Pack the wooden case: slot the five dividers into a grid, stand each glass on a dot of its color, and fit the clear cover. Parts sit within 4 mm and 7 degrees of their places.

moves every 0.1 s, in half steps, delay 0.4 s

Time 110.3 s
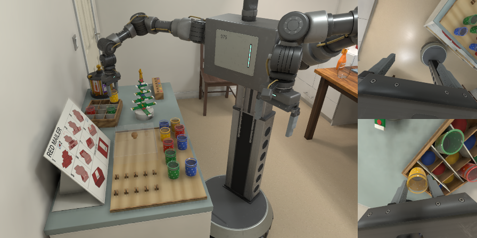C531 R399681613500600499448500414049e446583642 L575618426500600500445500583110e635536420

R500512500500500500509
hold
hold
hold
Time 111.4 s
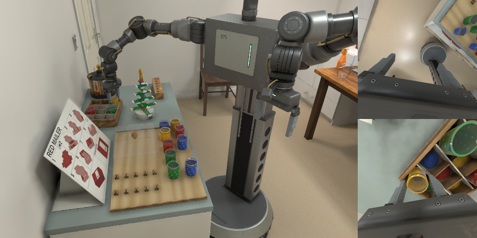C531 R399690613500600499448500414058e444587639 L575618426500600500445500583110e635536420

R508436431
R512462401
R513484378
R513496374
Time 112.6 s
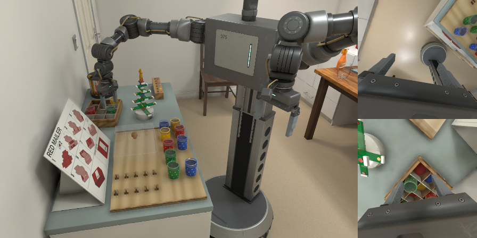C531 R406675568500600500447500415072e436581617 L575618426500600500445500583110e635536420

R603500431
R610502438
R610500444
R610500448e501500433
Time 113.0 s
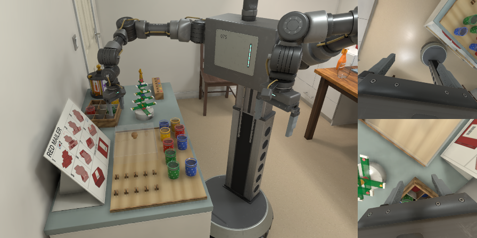C531 R421675549500600500447500415072e433581604 L575618426500600500445500583110e635536420

R613500447e507488416
R613500447e511482405
R613498447e517488398
R613498447
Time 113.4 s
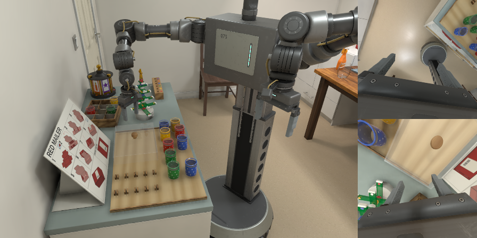C531 R442675537500600500447499415072e433582593 L575618426500600500445500583110e635536420

R612498449
R615500448e538506388
R614500450e554484377
R613502447e565484376
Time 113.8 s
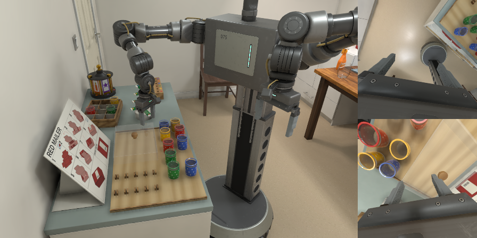C531 R464675526499600500447500415072e435580575 L575618426500600500445500583110e635537420

R608508450e567502389
R597518457e562524409
R563524470e543524441
R532528486
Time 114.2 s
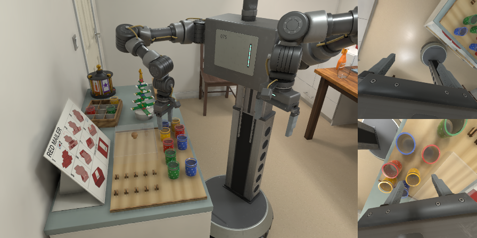C531 R487675516500600500447500415072e442580552 L575618426500600500445500583110e635536420

R508520496
R502510501
hold
hold
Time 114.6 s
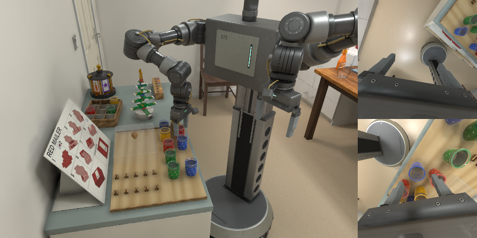C531 R503679508500600500447500415072e455582534 L575618426500600500445500583110e635537421

hold
R500510500
R500522500500502500500
R500538500
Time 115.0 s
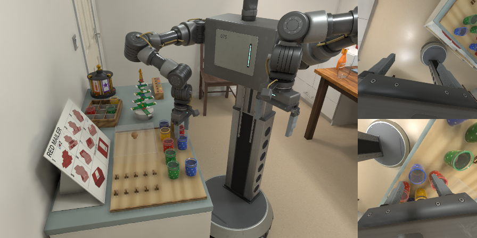C531 R504680508500600500447500415072e456584532 L575618426500600500445500583110e635536420

R502544501500500500490
R501540498
R500528500500500500477
R500514500
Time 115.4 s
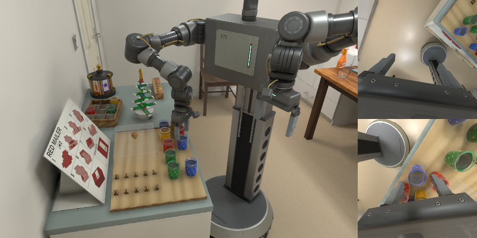C531 R504683508500600500447500415072e456586532 L575618426500600500445500583110e635536420

R501508503
hold
R499508502500500500493
R499508502500500500504
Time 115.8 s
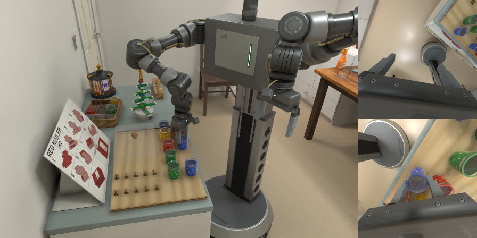C531 R504690508500600500447500415049e456592532 L575618426500600500445500583110e635536420

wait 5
R501494503
R501476503
R500448500
R500426500
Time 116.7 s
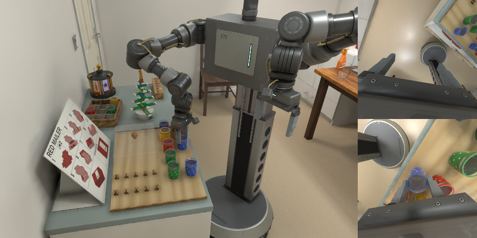C531 R504690508500600500447500415049e456592532 L575618426500600500445500583110e635536420

R499402502e494416506
R490394509e490406518
R462406525500504500500e471410547
R432434545500508500500e458418575
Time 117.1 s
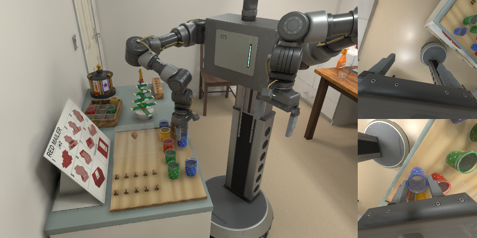C531 R504683508500600500447500415049e456589532 L575618426500600500445500583110e635536420

R408468560500510500500e444446599
R400486566500510500500e442474609
R397498567501510498500e443496620
R398500565502510501500e449500622
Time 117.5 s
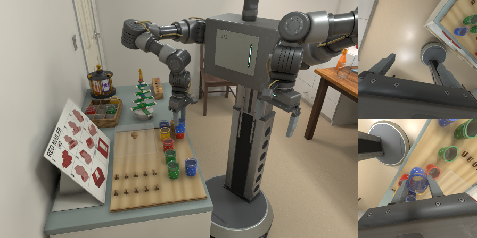C531 R500665511499600499445499416049e453572536 L575618426500600500445500583110e635536420

R400500566502510501500e459502621
R400500566501512503500e469502618
R400500566499512502500e477504619
R399500567500510500500e484508617
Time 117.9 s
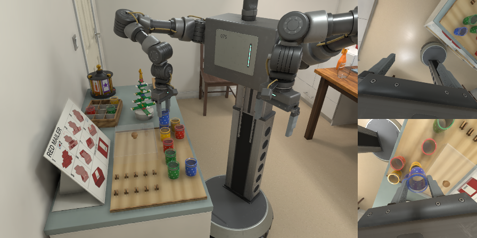C531 R480662523500600499440500420049e442565558 L575618426500600500445500583110e635536420

R400498566500510500500e493504609
R400500566500510500500
R402500566499510502500
R404498567499510502500
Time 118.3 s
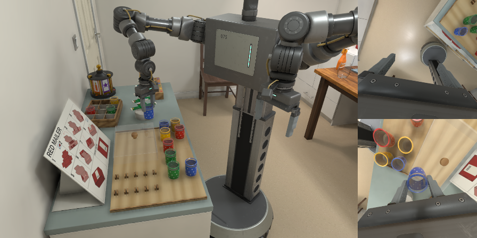C531 R460662536500600500434500425049e435566582 L575618426500600500445500583110e635536420

R406498574502512501500
R410498580502512501500
R414500585501512503500
R421500590499510502500
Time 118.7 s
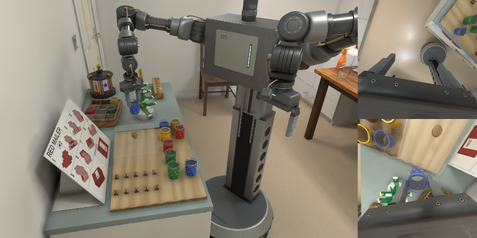C531 R440662549500600499429499430049e435568603 L575618426500600500445500583110e635536420

R426500595500510500500
R431498599500510500500
R437500599502510501500
R439502600501510503500e521508551
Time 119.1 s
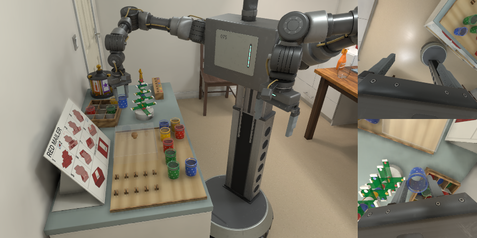C531 R423662565500600500424500435049e437570618 L575618426500600500445500583110e635536420

R444516591501510503500
R451530576499508502500
R468538551
R486534523502502501500
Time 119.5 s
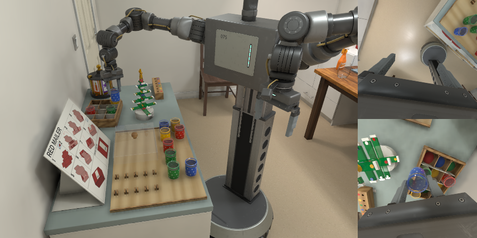C531 R409662585500600500419500441049e441574631 L575618426500600500445500583110e635536420

R496520505
hold
hold
hold
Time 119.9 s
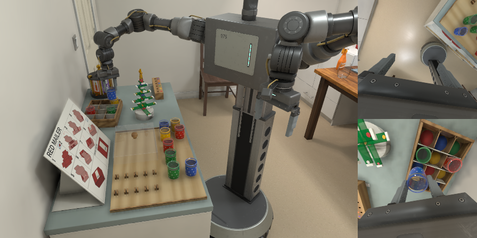C531 R400668599500600499417499444049e443577637 L575618426500600500445500583110e635536420

hold
R500508500
R501520498
R501536498
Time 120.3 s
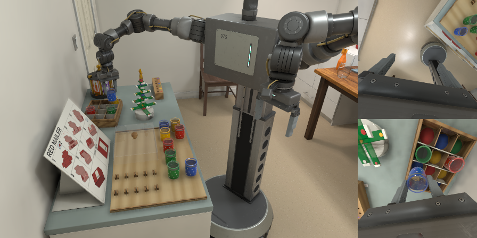C531 R400670599500600500417500445049e443577636 L575618426500600500445500583110e635536420

R500546500498500499500
R500554500e494530492
R500554500e497532491
R500550500e495528490
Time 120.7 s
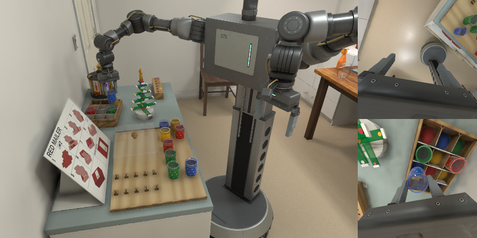C531 R400672599500600500417500445049e443578636 L575618426500600500445500583110e635536420

R500542500
R500532500
R502524501500500500510
R502512501500500500509
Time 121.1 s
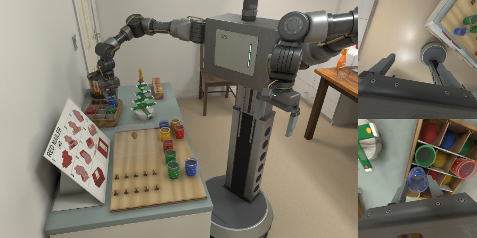C531 R400683599500600500417500445049e441583634 L575618426500600500445500583110e635536420

R500504500
hold
hold
hold
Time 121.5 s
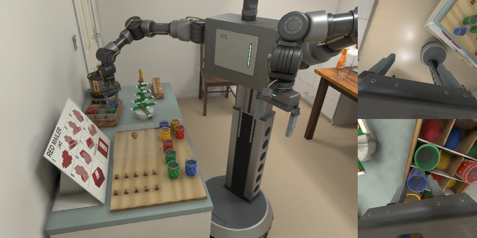C531 R400689599500600500417500445058e441586632 L575618426500600500445500583110e635536420

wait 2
R500486500
R501470498
R504444489500496500500
R509428473500490500504
R513436441496478499500
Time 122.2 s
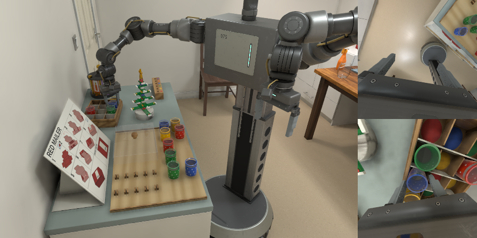C531 R400689599500600499417500445058e441586631 L575618426500600500445500583110e635536420

R522460410495466496500
R527484389496458494500
R526496384496456492500e472486421
R528500385494456492500
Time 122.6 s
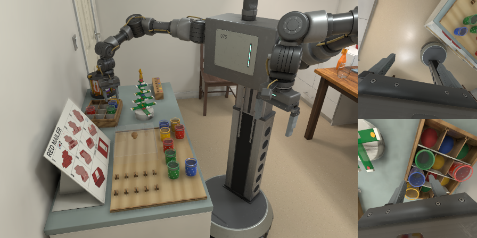C531 R401678596500600499419499441058e441583633 L575618426500600500445500583110e635536420

R534498387494454492500
R551498397494450492500
R567498407495444490500
R587500428497440491500
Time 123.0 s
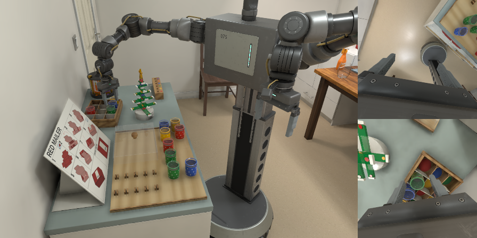C531 R406675574505600496439500421062e437580623 L575618426500600500445500583110e635536420

R600500447497438489500e494490460
R611500465497438489500
R615498479500440487500
R617498491502442488500
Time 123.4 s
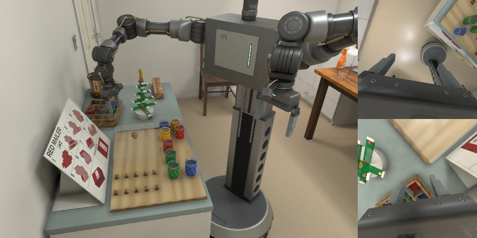C531 R417675554512599496471500404062e434579608 L575618426500600500445500583110e635536420

R617498497502444488500
R616500499503444491500
R616500499503444491500e500496443
R616500499506442489500
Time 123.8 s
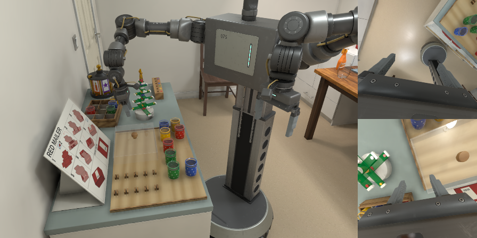C531 R439675548520598503513500401062e433578601 L575618426500600500445500583110e635536420

R614498498506444489500
R616498499508444490500
R614500498507444492500
R604510499508448494500
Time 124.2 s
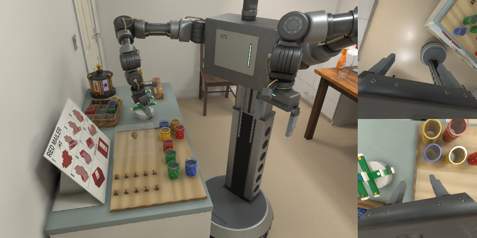C531 R462675548523596513550500413062e433578592 L575618426500600500445500583110e635536420

R589518498508456494500
R559526499506470496500
R530528499
R508520503500496500500
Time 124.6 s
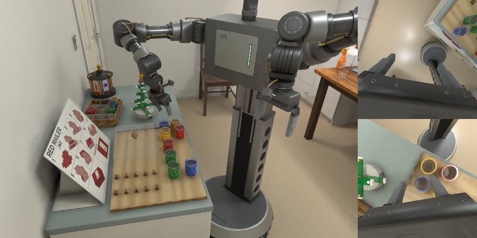C531 R485675547520594527579500439062e435579572 L575618426500600500445500583110e635536420

hold
hold
hold
hold
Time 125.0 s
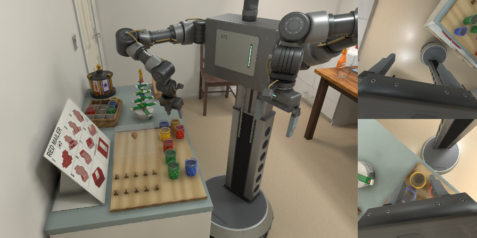C531 R495680547517593533589500454062e441585556 L575618426500600500445500583110e635536420

hold
R500510500
R499520502
R501536503501500498500e504524495
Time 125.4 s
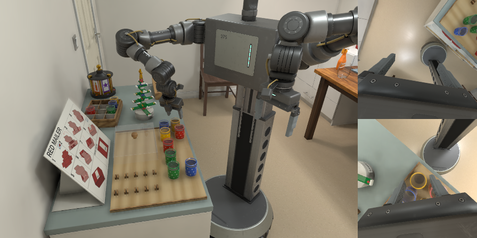C531 R495680547517593533589500454062e441586556 L575618426500600500445500583110e635536420

R502544501
R500542500
R500530500
R500514500
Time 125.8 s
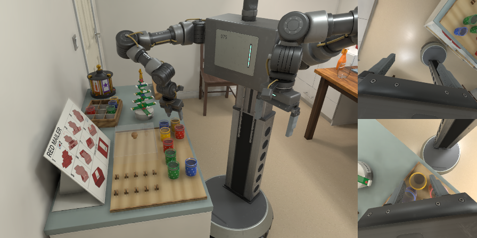C531 R495683548517593533589500454062e441588556 L575618426500600500445500583110e635536420

hold
R500500500
R500500500500500500481
R500502500
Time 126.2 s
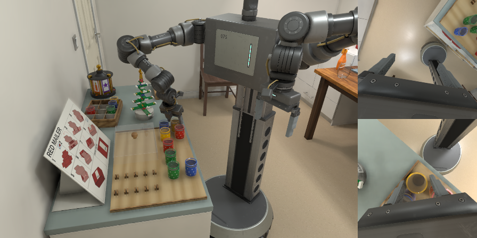C531 R496690547518593534589500454062e442593555 L575618426500600500445500583110e635536420

hold
hold
hold
hold
R500500500500500500493
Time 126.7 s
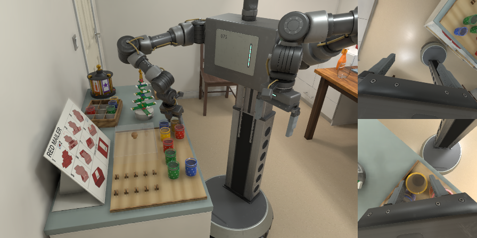C531 R496690547517593533589500454054e442594555 L575618426500600500445500583110e635536420

R500500500500500500504
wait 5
R500486500
R500470500
R500446500
R499428502500500500500
R496406501500502500500
R489396503500508500500e490408530
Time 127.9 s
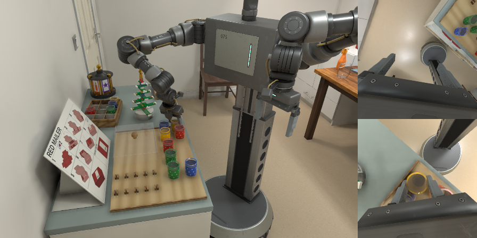C531 R496690547518593534589500454049e442594555 L575618426500600500445500583110e635536420

R461412504500528500500
R430438508500550500500
R406470511501566498500
R397490512501570498500
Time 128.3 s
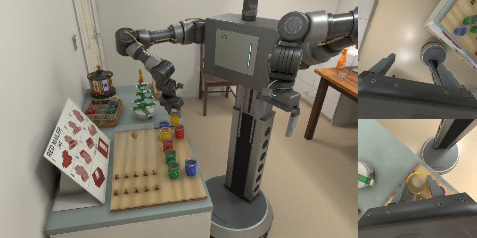C531 R495676547517593533589500454049e440583557 L575618426500600500445500583110e635536420

R393500511500572500500
R394500507502572501500
R395500505502574501500
R394500507501572503500e503504579
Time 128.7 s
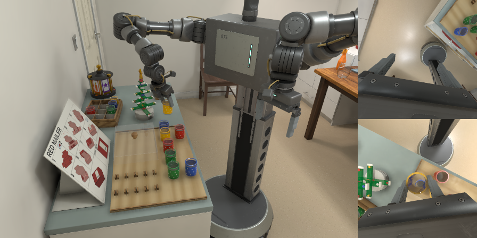C531 R484663548526593526572499430049e435571577 L575618426500600500445500583110e635536420

R391502510499572502500e507504574
R392502512499572502500
R395502517500574500500
R397498523500572500500
